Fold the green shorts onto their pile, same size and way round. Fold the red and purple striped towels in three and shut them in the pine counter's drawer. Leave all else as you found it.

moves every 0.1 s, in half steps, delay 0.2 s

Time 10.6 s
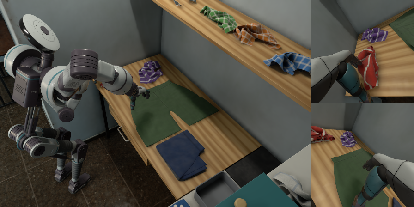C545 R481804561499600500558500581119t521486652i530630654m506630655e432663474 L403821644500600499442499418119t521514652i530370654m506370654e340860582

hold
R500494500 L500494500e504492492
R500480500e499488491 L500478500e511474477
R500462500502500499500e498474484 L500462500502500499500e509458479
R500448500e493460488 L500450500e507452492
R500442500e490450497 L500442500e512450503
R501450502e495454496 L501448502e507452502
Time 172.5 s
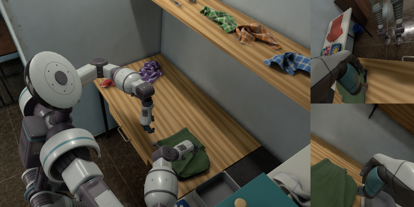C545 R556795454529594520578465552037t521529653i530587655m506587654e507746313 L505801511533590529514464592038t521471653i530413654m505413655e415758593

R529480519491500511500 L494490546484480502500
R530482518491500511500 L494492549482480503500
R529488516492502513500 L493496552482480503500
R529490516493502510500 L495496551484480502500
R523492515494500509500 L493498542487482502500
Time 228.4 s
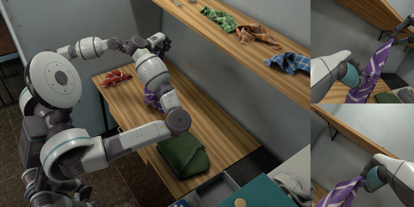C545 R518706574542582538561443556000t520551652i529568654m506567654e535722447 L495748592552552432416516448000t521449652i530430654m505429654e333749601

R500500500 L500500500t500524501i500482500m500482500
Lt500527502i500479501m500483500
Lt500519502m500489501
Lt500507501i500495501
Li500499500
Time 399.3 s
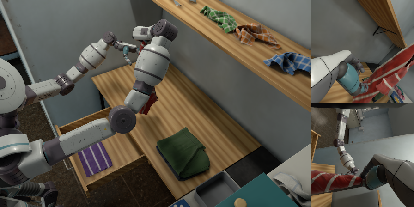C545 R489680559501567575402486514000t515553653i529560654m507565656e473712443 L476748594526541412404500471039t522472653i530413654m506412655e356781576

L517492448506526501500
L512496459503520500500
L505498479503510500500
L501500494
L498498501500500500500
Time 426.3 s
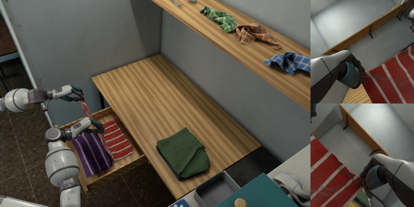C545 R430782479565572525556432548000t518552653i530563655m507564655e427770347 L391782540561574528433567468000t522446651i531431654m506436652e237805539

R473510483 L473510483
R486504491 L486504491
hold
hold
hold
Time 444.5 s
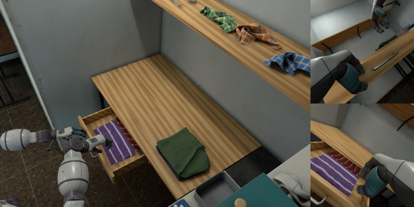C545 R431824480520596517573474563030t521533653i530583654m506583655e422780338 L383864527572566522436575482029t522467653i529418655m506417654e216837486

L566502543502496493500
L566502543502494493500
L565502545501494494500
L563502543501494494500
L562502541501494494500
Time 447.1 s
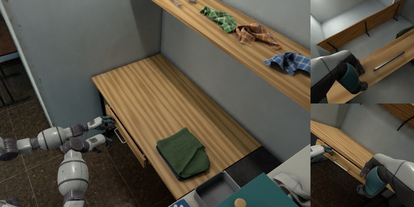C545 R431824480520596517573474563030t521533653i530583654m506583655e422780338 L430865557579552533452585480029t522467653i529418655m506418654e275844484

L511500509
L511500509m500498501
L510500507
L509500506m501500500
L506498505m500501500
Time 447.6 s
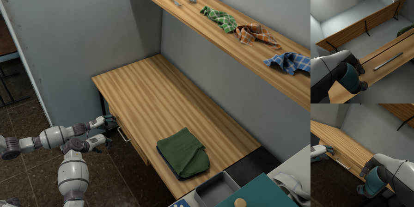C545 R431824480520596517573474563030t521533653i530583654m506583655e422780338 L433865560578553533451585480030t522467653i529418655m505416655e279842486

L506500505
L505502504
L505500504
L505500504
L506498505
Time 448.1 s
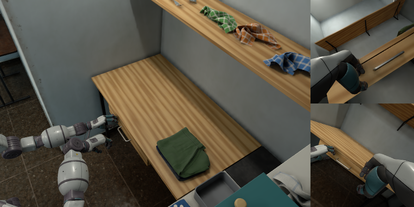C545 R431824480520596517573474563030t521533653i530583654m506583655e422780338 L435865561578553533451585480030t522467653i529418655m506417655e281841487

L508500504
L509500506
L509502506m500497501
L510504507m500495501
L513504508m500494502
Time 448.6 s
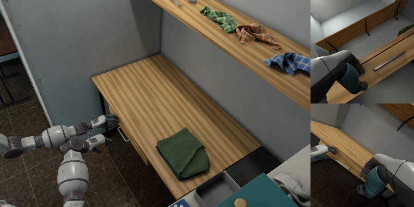C545 R431824480520596517573474563030t521533653i530583654m506583655e422780338 L436865561579552533452585480027t522467653i529418655m506421653e283841487

L514504509498500504500m500492503
L501504502498500501500i501499500m500491503
Li501498500m499489504
Lm499491503
Lm499491503
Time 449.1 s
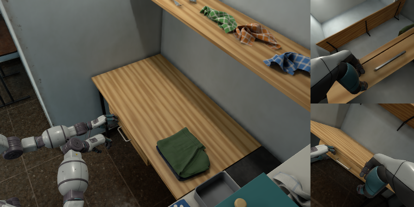C545 R431824480520596517573474563030t521533653i530583654m506583655e422780338 L435865561579551534453586480029t522467654i530418655m506419654e283841486

hold
Lm499491502
Rt500497500i500502500m500503500 L504502502498500504500t500502500i500499500m500488502
R502496499t500494500i500506500m500506500 L495500496t500504500i500497500m500485502
R500490497t500491500i500509500m500509500 L485498489498502504500t500503500m500486502
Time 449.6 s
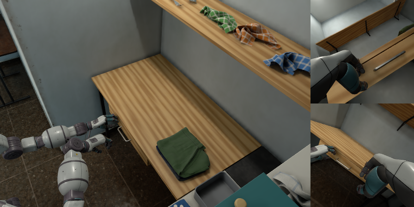C545 R431824480520596517573474563030t521533653i530583654m506583655e422780338 L435865561579552534452586480029t522467653i530417655m506418654e283841486

R499484496t500489500i500511500m500510500 L473494480498502504500m500489502
R498482494t500489500i500511500m500511500 L462494475496502505500t500501500i500498500m500498500
R498480494t500488500i500511500m500511500 L461492474496502505500t500505500i500495500m500503499
R500480493t500489500i500511500m500511500 L462490475496500505500t500508500i499492500m500501499
R501482494t500489500i500511500m500511500 L464488477498500507500t500511500i499490500m500497499
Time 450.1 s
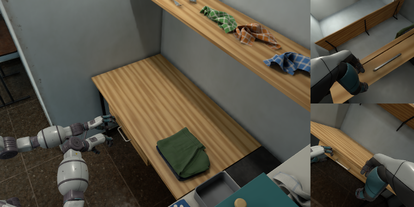C545 R431821479520596517573474563055t521521653i530596654m506596655e422779338 L430864558577555532449583479041t521471653i530413655m506403656e274843487

R501482494t500489500i500510500m500511500 L465482479497500510500t500511500i500489500m500492499
R499480496502500499500t500488500i500510500m500511500 L466474480495500511500t500511500i500489500m500490500
R499480496t500488500i500510500m500511500 L464470481495502511500t500511500i500489500m500489500
R501482494t500489500i500511500m500510500 L464468481495502511500t500511500i500489500m500489500
R501482494500500497500t500490499m500510499e505486494 L467466482494500509500t500512500i500489500m500489500
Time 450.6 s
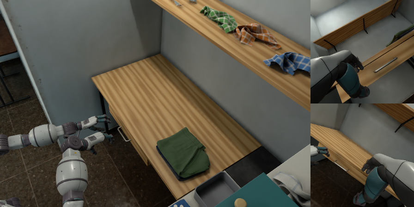C545 R431816477520596518573473563090t521503653i530613655m506614655e423777336 L420860552572562531443579476066t521485654i530398655m506398654e259843491

R501480494t501491499i500509499m500509500 L473464483495500511500t500512500i500489500m500489500
R501480494502500499500i500505500 L474462484495500511500t500511500i500490500m500490500
R501480494t500498499i500503499m500503500 L473462487495500511500t500510499i500491500m500490500
R501482494502500499500 L475464489494500512500t500510498i500492499m500489499
R501480494 L479462491494500512500i500493499m500492500e475458560
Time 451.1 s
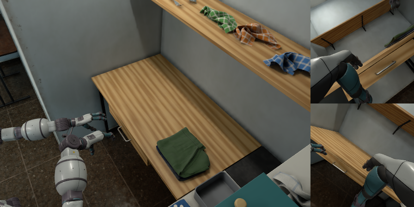C545 R431810476522596519572471563119t522486652i530629654m506629655e424774334 L410850547565571528435571472106t521505654i530378655m506379655e246837503

R501482494502500499500 L480462493494500512500
R501480494 L480460493494500512500
R501480494502500499500 L480460490494500512500
R502478493500500497500 L481456491495500514500
R502480493500500497500 L482456493495500514500
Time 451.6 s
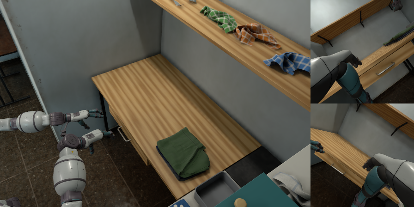C545 R431805474523595520572470562119t521486651i530629653m506630655e424773333 L403840544557579524428562468119t521513652i530372654m506370655e239827517

R502480493 L482456493494498512500
R502482493502500499500 L484454495494498512500
R501480494e504486492 L485450496494500512500
R501480494502500499500 L488450497494500512500
R501480494 L488450497495498514500
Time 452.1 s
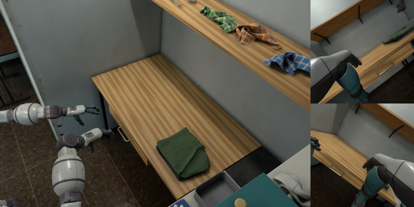C545 R432799472524595521571468562119t521486651i530629653m506630655e424771331 L398828542547586521422551465119t521513652i530372654m506370655e238818528

R501482494502500499500 L489452498495498514500
R504484495 L492460499495500511500
R502488496 L494472499496500508500
R502494499
hold
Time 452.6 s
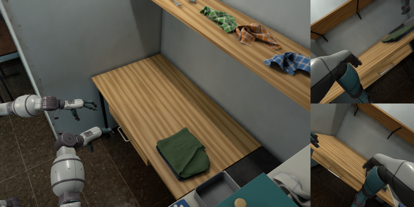C545 R433794471525594522571466562119t521486651i530629653m506630655e425768329 L395817542537591517417541462119t521513652i530372654m506370655e242810537

hold
hold
L500498500
hold
hold
hold
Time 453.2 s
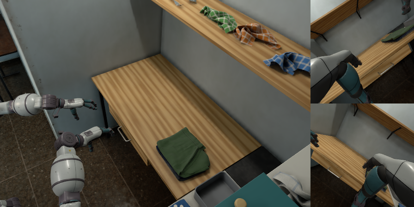C545 R433794471525594522571466562119t521486651i530629653m506630655e425768329 L395816542537592517417540462119t521513652i530372654m506370655e243809538

hold
hold
hold
hold
hold
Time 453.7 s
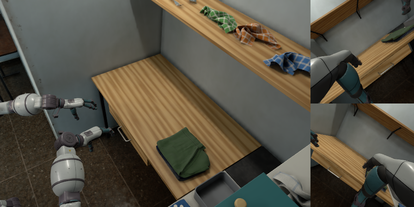C545 R433794471525594522571466562119t521486651i530629653m506630655e425768329 L395815542537592517417540462119t521513652i530372654m506370655e243809538

hold
hold
hold
hold
hold
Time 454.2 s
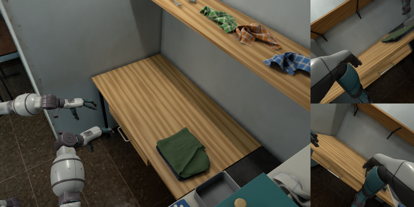C545 R433794471525594522571466562119t521486651i530629653m506630655e425768329 L395815542537592517417540462119t521513652i530372654m506370655e243809538

done
